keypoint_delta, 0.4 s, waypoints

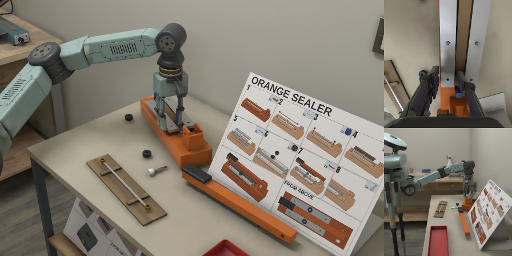R -38 702 1151, 0 100 0, 91 0 42, 39. Base. Camera 1630, 2 53 85, 100 -3 0

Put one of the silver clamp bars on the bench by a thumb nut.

R500500500516500508483500492 B499500500
